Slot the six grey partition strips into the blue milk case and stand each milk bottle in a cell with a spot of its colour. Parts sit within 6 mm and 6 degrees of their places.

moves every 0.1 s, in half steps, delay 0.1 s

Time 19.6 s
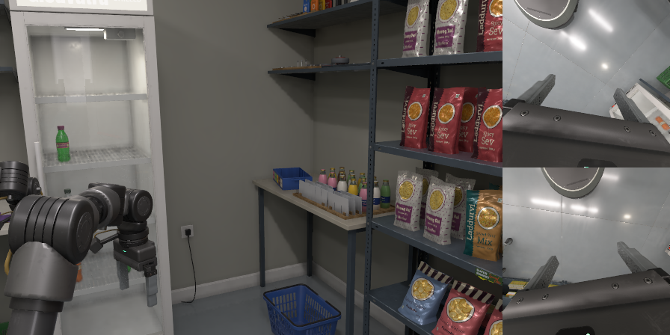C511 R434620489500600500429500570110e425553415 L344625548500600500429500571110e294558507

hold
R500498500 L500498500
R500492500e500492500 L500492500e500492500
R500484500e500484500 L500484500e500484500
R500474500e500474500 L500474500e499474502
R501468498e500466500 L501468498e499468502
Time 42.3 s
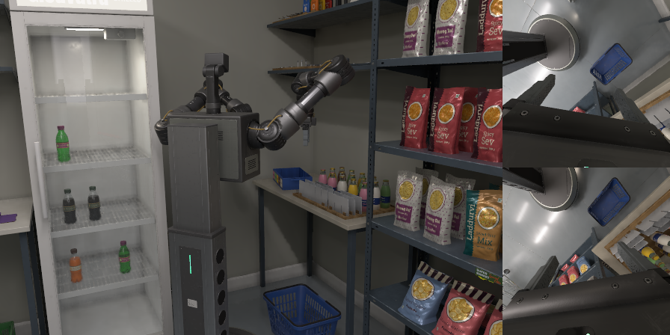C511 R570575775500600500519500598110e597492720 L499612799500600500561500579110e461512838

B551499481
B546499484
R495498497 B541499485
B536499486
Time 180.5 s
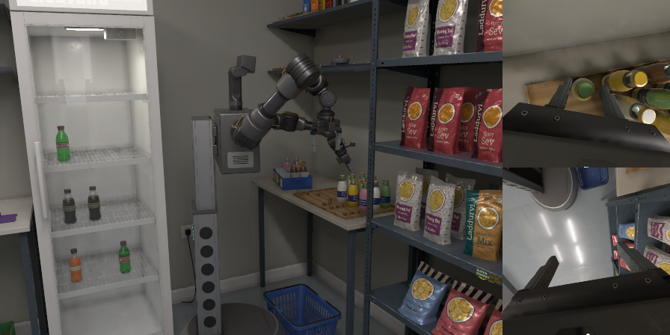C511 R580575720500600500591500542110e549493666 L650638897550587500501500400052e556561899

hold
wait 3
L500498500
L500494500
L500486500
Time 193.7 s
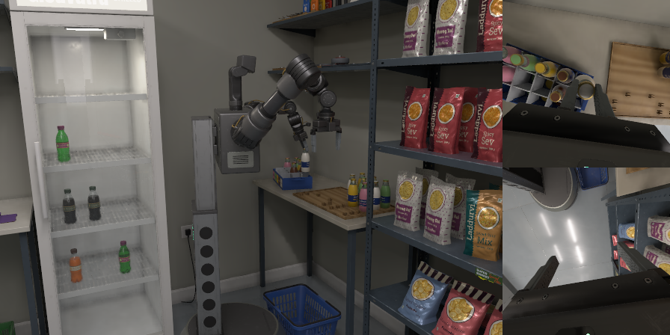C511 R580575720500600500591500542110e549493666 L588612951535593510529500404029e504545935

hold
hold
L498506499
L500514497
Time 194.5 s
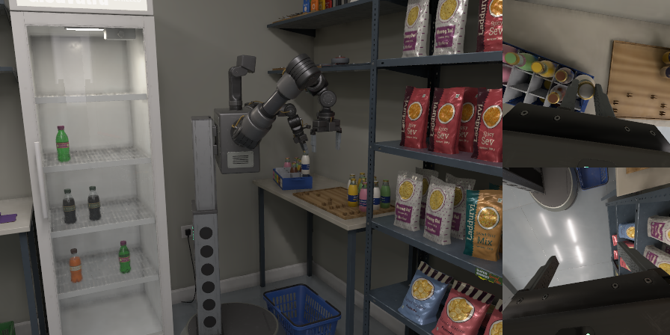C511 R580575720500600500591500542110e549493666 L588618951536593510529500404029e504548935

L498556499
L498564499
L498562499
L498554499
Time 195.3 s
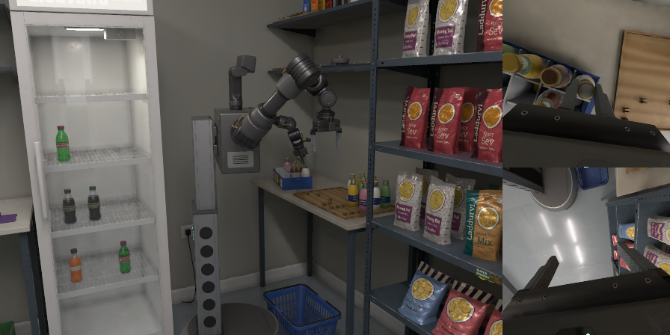C511 R580575720500600500591500542110e549493666 L588638951536593510529500404029e505555935

hold
hold
L500500500500500500523
hold
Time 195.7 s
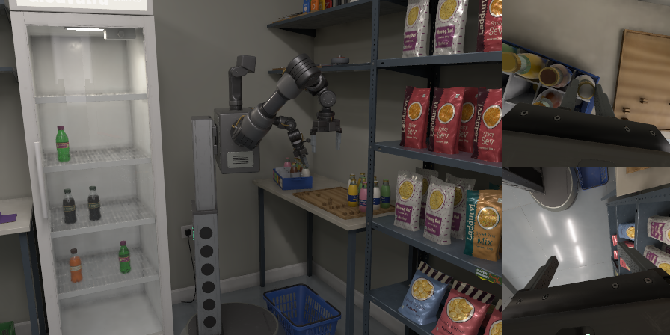C511 R580575720500600500591500542110e549493666 L588638951536593510529500404030e505555935

hold
hold
L499498502
L499482502
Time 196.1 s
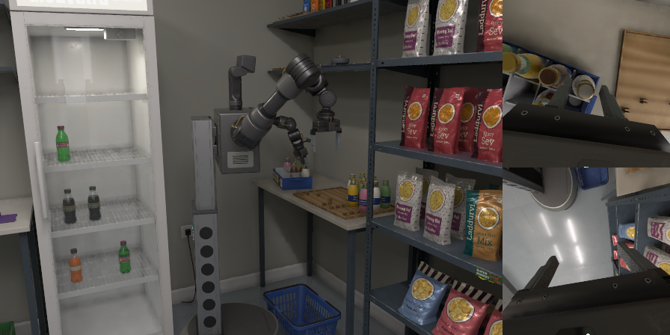C511 R580575720500600500591500542110e550493666 L588638951536593511529500404052e505555935

L502462497
L513430478501504498500
L531412453500508500500e517458493
L555420419500512500500
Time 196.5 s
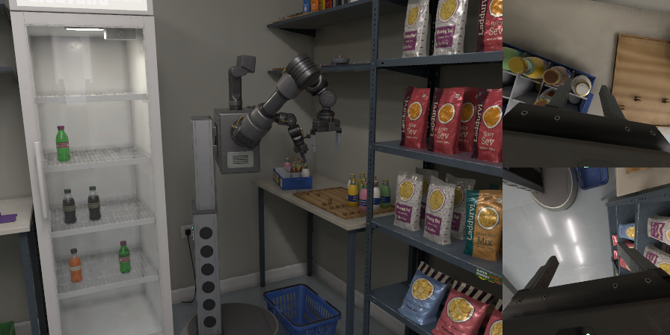C511 R580575720500600500591500542110e550493666 L591626947537593510527500404052e506550935

L576448389500516500500
L585478374500520500500
L590492370500520500500
L590502370500520500500
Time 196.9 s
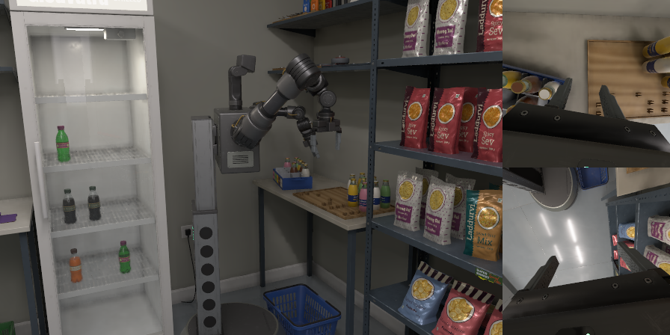C511 R580575720500600500591500542110e550493666 L606619924537593506515500401052e521546929

L588504369500520500500
L588510369500520500500
L588514369500520500500e598498424
L587518370500520500500
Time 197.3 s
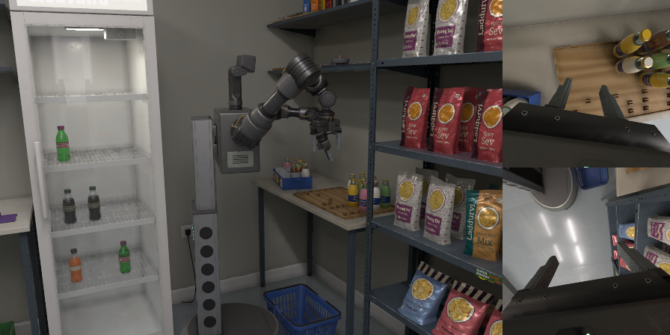C511 R580575720500600500591500542110e550493666 L624621898537593501501500400052e540546916

L586520372500520500500
L582520377500518500500
L576518389500516500500
L555516419498512499500
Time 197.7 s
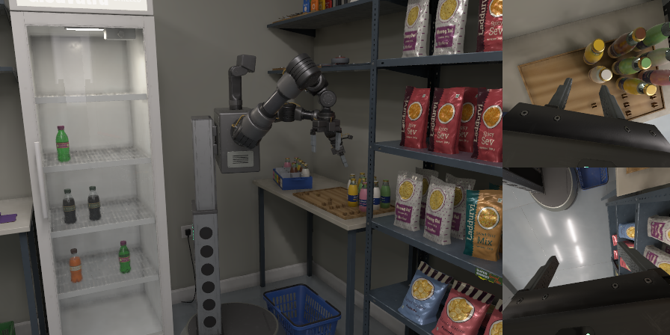C511 R580575720500600500591500542110e550493666 L640625874537593496489500401052e558548897

L534514448500508497500
L513508478
hold
L499498502500500500500
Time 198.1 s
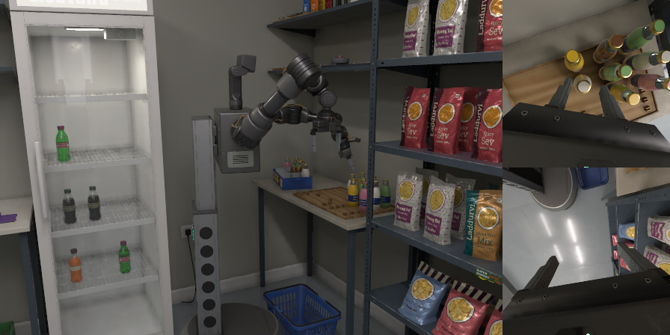C511 R580575720500600500591500542110e550493666 L644627867537593494485500401052e562549890

hold
hold
L500510500
L500522500
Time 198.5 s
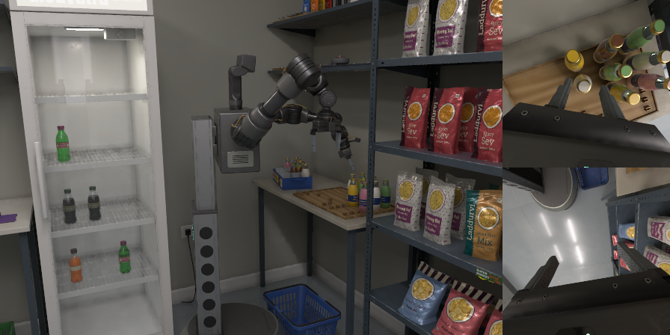C511 R580575720500600500591500542110e550493666 L644627867537593494485500401052e562550890

L499542502
L500552500
L500548500
L500532500
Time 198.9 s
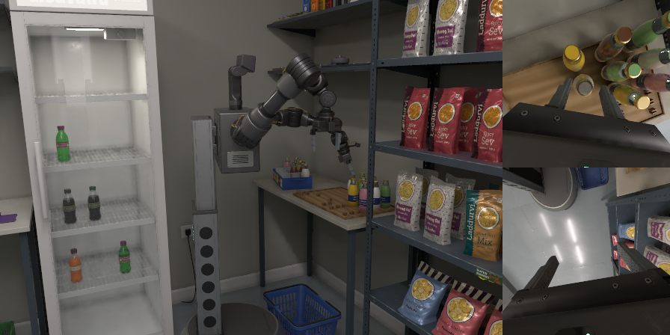C511 R580575720500600500591500542110e550493666 L644636867537593494485500401052e562555889

L499516502
hold
hold
L500500500
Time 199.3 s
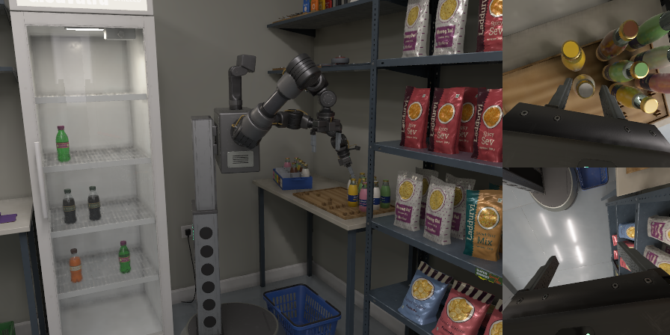C511 R580575720500600500591500542110e550493666 L644638867537593494485500401052e562556889

hold
L501500498500500500467
hold
hold
hold
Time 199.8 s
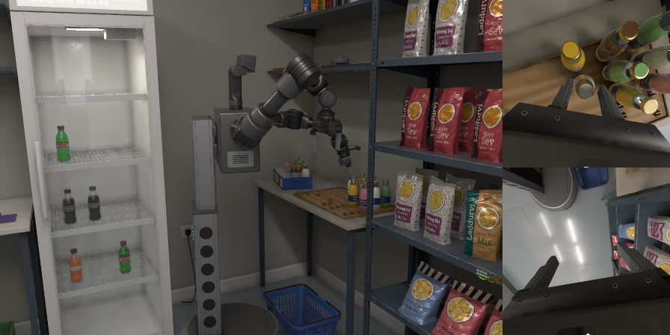C511 R580575720500600500591500542110e550493666 L644638867537593494485500401032e562556889

hold
hold
L499498502
L499492502
L500480500
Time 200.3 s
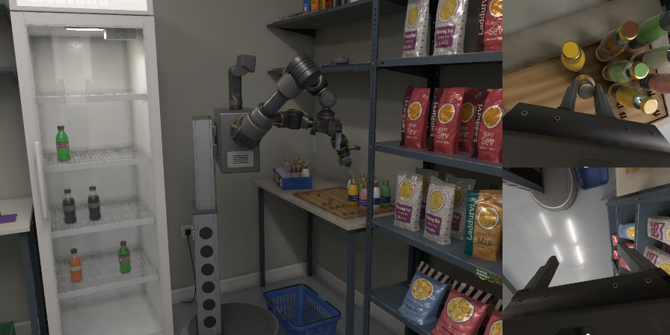C511 R580575720500600500591500542110e550493666 L644638867537593494485500401029e562556890

L500462500
L492444501
L479426509500498500500
L454420524500494500500
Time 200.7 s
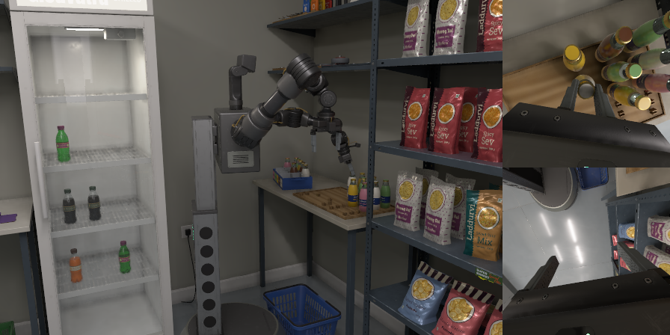C511 R580575720500600500591500542110e550493666 L643631868537593495485500401029e561551892

L426426546500488500500e443452577
L401440564498484499500e421460598
L387452577498482499500e410470600
L385460583500482500500e401476594
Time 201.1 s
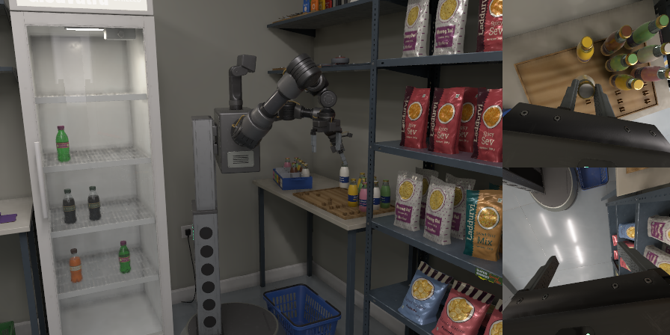C511 R580575720500600500591500542110e550493666 L629618877538593497494500400029e547543909

L389460588500482500500
L394460591500482500500
L396460598500480500500
L403462603500480500500
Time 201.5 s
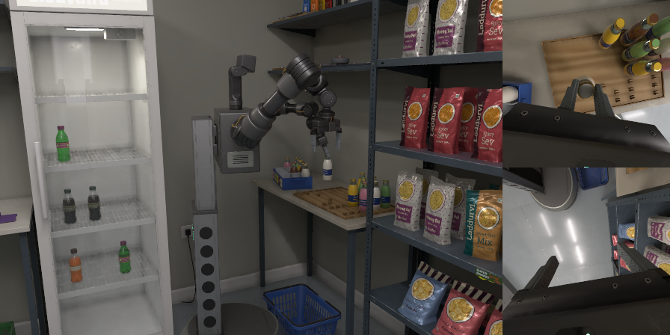C511 R580575720500600500591500542110e550493666 L608611894538593502506500400029e527540924

L407462608500480500500e391486550
L411468611500482500500e395488541
L415472616500480500500e394492535
L423482619500480500500e403508530
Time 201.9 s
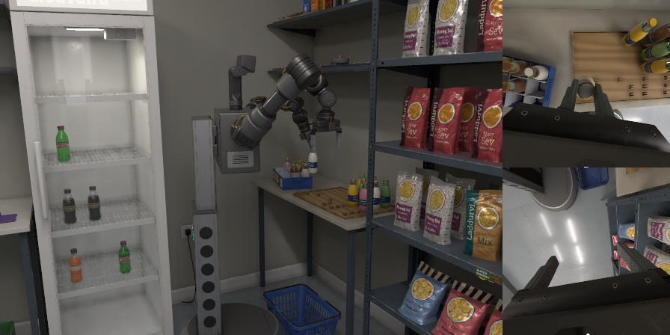C511 R580575720500600500591500542110e550493666 L590604916537593507519500402029e506539933

L427492624500480500500e412520524
L437512617500482500500e428530518
L448536605500484500500e444536514
L465546581500488500500e463528508
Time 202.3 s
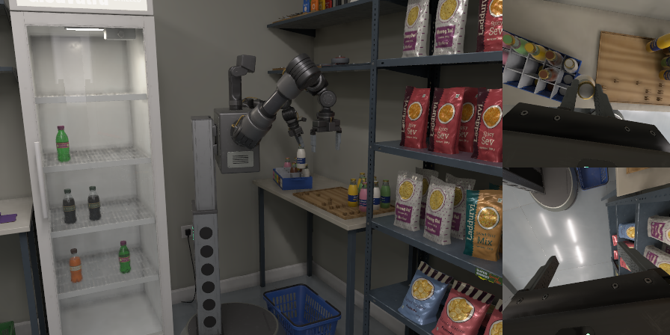C511 R580575720500600500591500542110e550493666 L577605939536593511531500405029e491544937

L479540551
L491524523
L495508507502498501500
hold
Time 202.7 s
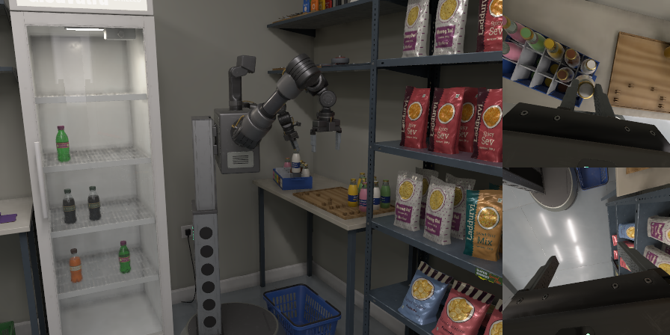C511 R580575720500600500591500542110e549493666 L573612949535593513535500406029e488547938

hold
hold
L501510498
L503522500
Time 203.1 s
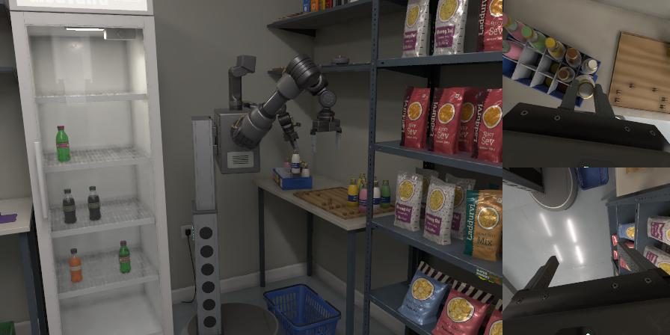C511 R580575720500600500591500542110e549493666 L573612949535593513536500407029e488546938

L500534500
L500540500
L498554499
L498564499
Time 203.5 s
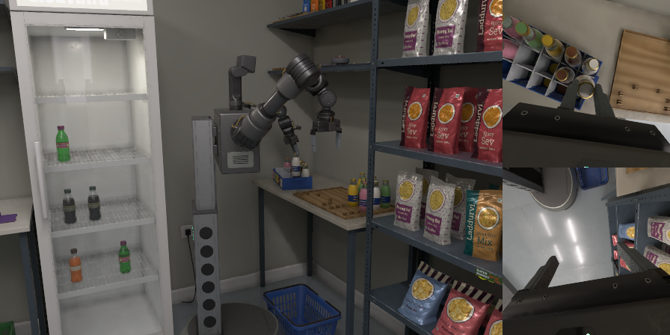C511 R580575720500600500591500542110e549493666 L573620949535593514536500407029e489549938

L497570498
L498566499
L498552499
L498532499
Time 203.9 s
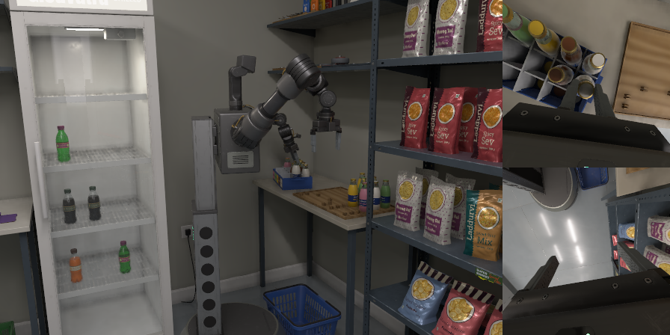C511 R580575720500600500591500542110e549493666 L573634949535593514536500407029e490552938

L500512497
hold
hold
L498500499498500499500
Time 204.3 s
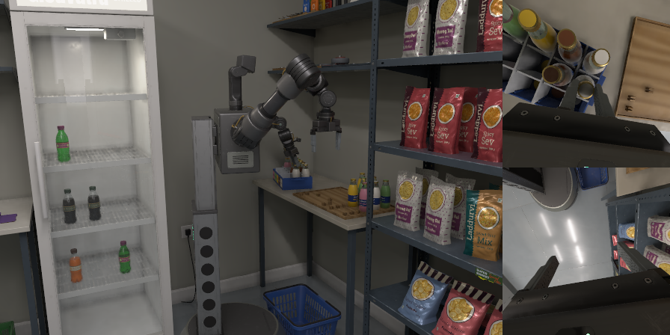C511 R580575720500600500591500542110e549493666 L573637949535593514536501407029e490553938

hold
hold
L500498500500500500500
hold
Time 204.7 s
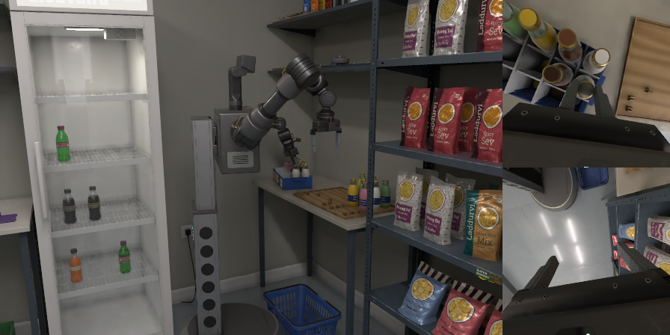C511 R580575720500600500591500542110e549493666 L573637949535593514536500407029e490553938

hold
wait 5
L500500500500500500523
hold
hold
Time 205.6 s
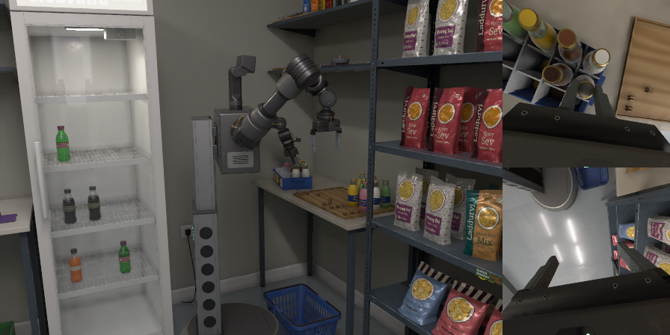C511 R580575720500600500591500542110e549493666 L573637949535593513536500407029e490553938

hold
hold
hold
L498496499
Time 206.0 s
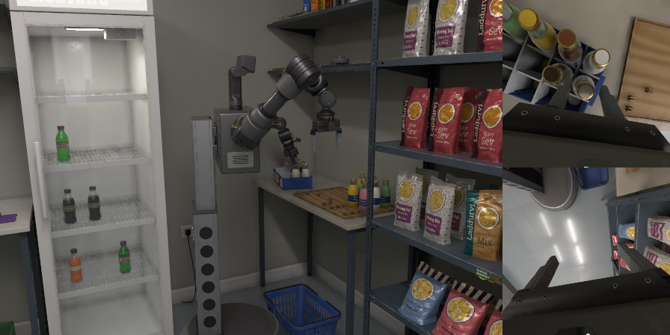C511 R580575720500600500591500542110e549493666 L573637949535593513536500407052e490553938

L500480497
L507460497
L530430489501502498500
L557414474501504498500
